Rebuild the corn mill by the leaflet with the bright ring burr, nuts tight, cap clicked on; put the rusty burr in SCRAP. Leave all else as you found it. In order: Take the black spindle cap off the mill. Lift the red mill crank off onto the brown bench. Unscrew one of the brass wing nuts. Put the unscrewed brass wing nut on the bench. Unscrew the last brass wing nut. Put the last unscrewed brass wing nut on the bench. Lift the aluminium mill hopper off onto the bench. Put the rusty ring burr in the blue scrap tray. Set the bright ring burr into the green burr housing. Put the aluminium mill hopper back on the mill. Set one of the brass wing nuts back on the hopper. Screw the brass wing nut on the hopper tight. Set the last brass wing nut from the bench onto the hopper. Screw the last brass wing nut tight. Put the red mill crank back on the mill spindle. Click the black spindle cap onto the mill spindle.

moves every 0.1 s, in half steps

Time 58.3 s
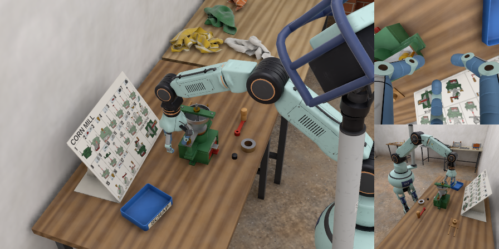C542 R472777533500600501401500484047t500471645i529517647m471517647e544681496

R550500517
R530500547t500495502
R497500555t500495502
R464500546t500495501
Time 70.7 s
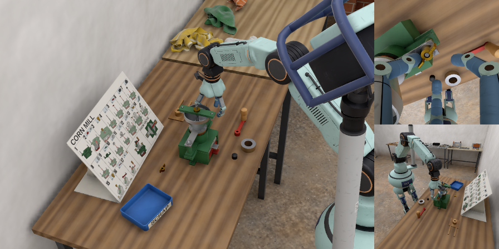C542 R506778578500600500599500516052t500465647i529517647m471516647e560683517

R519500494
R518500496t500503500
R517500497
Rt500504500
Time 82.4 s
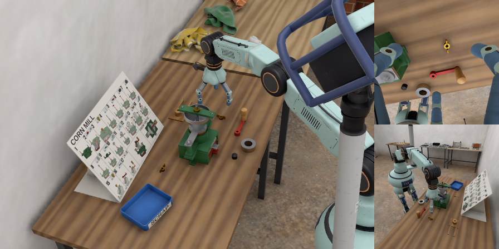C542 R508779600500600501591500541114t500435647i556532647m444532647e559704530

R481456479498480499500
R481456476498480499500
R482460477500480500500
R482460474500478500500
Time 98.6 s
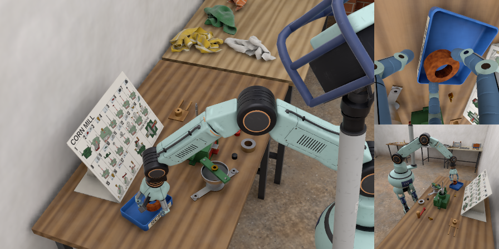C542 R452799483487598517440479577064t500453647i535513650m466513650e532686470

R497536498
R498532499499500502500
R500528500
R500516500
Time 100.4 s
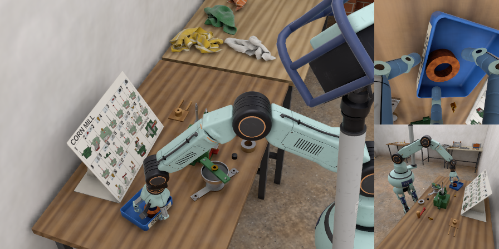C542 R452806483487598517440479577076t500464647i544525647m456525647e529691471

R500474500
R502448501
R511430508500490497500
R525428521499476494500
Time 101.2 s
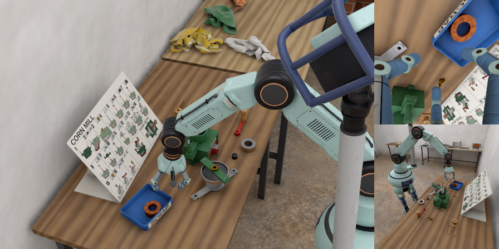C542 R469785498487599507408485535076t500464647i544525647m456525647e545672479

R590488584496408492500
R590492584495404496500
R592496585494404498500
R590500584496408499500
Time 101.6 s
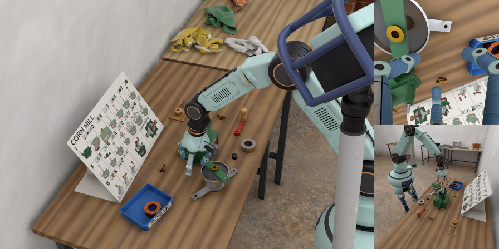C542 R488784516488599495406487468076t500464647i544525647m456525647e556665489

R589504585498412503500
R590506586496420505500
R593506586496434505500
R590508584496452505500
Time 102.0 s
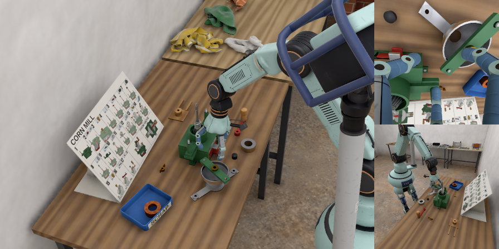C542 R508785535488598486436482425076t500464647i544525647m456525647e564665500

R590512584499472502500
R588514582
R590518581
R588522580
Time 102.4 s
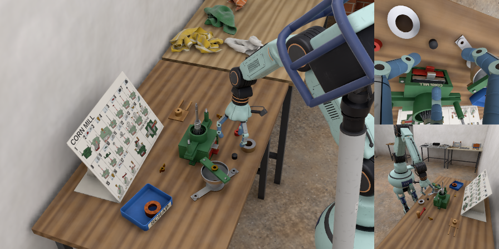C542 R528788553489598484442481421076t500464647i544525647m456525647e571666509

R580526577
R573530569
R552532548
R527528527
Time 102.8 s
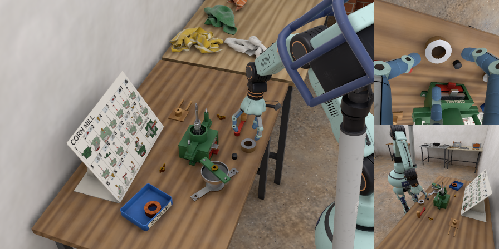C542 R541795566489598484442481421076t500464647i544525647m456525647e576671518

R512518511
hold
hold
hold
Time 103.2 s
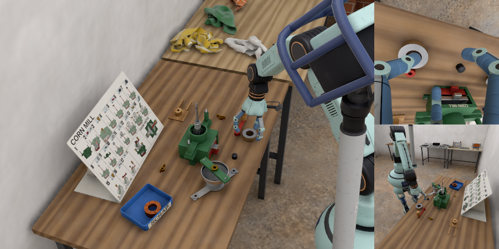C542 R542796566489598485442481421076t500464647i544525647m456525647e577673520

hold
hold
hold
R507500515501534498500
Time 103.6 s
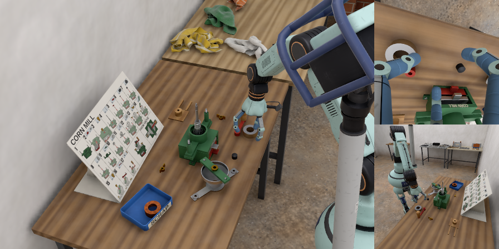C542 R542796567489598485440482422076t500464647i544525647m456525647e577673520

R513500527502570497500
R515500531505590496500
R514500528504594498500
R513498527502596501500
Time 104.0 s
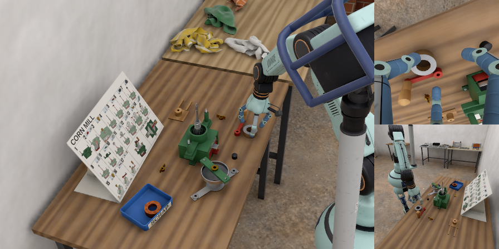C542 R545796573485599496404484476076t500464647i544525647m456525647e579671520

R513498527500594503500
R514500528502586504500
R513500527501572506500
R508500516499542504500
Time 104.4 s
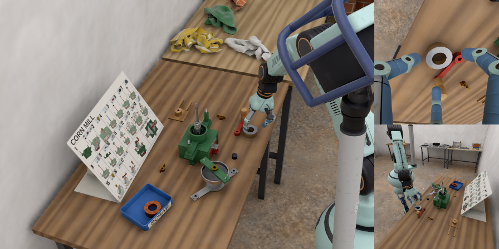C542 R548796579482598506408481533076t500464647i544525647m456525647e581670520

hold
R500500500500502500500
hold
hold
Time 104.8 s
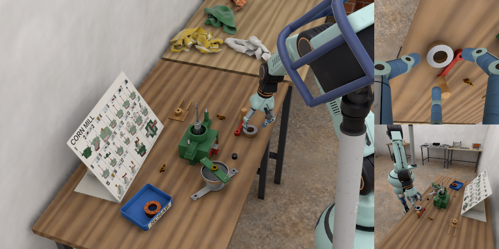C542 R548796580482598507409481536076t500464647i544525647m456525647e581670520

R500520500
R502542501
R502548501
R500542500
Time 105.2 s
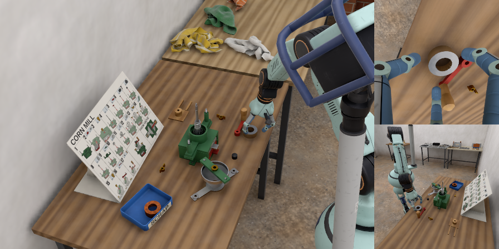C542 R548804580482598507408481535076t500464647i544525647m456525647e580674523

R501536498
R500530500
R500518500
R500506500
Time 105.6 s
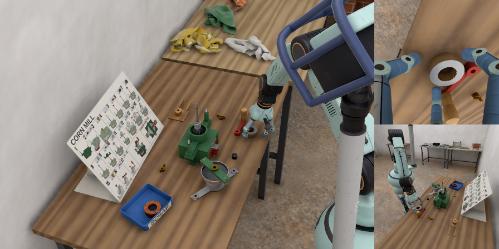C542 R548809580482598507408481535076t500464647i544525647m456525647e579678526

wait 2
Ri492496500m508496500
Ri481490501m518490501
Rm518490501
Ri482490500m518490500
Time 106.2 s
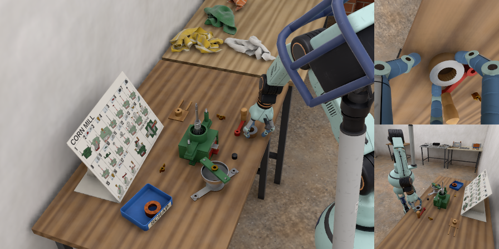C542 R548809580482598507408481535061t500464647i535519648m465519648e579678526

Ri479490497m520490497
Rm521491496
Rm521494496
Ri480495496m521496496
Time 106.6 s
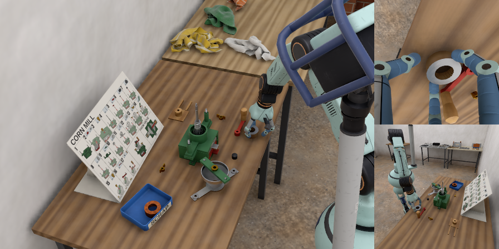C542 R548809580482598507408481535057t500464647i534514650m466514649e579677525

Ri480496496m520498496
hold
hold
R500482497
R498454496500500500500
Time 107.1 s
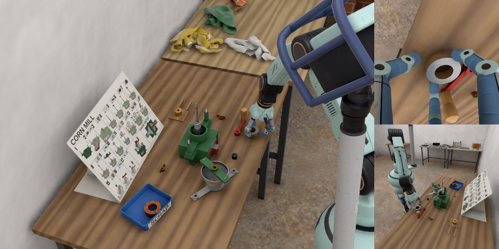C542 R548807579482598507408481535057t500464647i534514650m466514650e579676525

R487420488502500501500
R473396475502500504500
R457390464502500507500
R444392458502500507500
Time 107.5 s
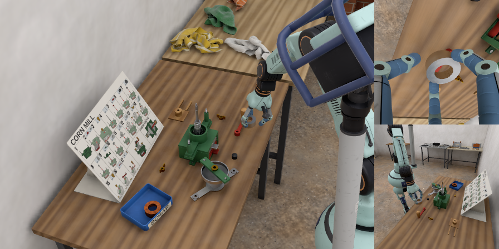C542 R543787575479597509409477535057t500464647i534514650m466514650e582664513

R435400457502500507500
R426402458502500507500
R421408462501500508500
R417410464503500510500
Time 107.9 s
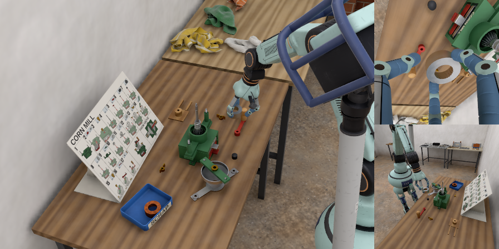C542 R527766566474596511410472535057t500464647i534514650m466514650e582655499

R412412468503498510500
R409416472501498508500
R405426480502500507500
R408438487502500507500
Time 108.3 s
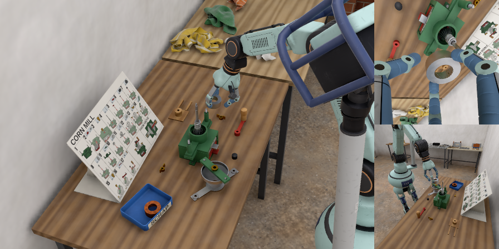C542 R507748560469594513412467534057t500464647i534514650m466514650e580653493

R424462491501500506500
R445492497
R470532500500500503500
R489564502
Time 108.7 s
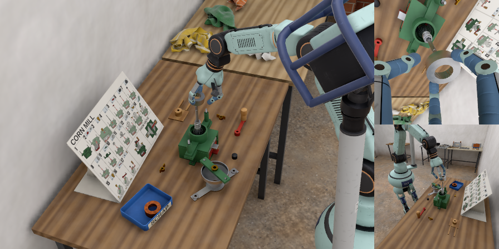C542 R494746559467594513413465534057t500464647i534514650m466514650e575656495

R500582500
R500584500
R500576500
R500556500
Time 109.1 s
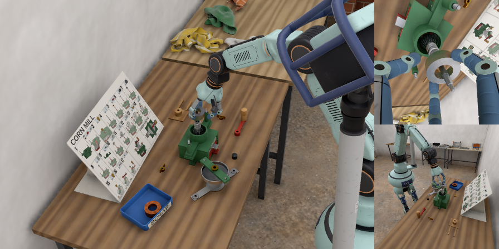C542 R494764559467593513413464534057t500464647i534514650m466514650e570661499

R501532498
hold
hold
hold
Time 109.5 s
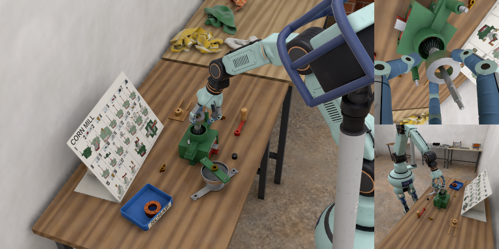C542 R494768559467593513413464534057t500464647i534514650m466514650e569662500

R503516500
R507536498
R506548499
R503546500
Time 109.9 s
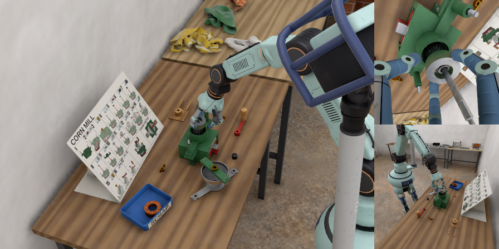C542 R495775558467593513413464534057t500464647i534514650m466514650e567664502

R500538500
R500526500
R500520500
R501518498
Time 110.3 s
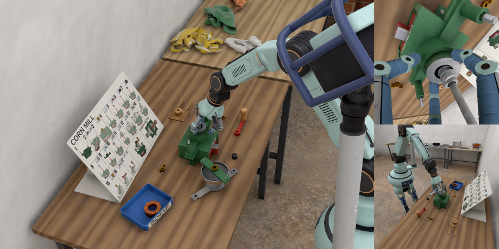C542 R495782558467593513413464534057t500464647i534514650m466514650e565667504

R500512500
hold
hold
Ri486496497m514496497
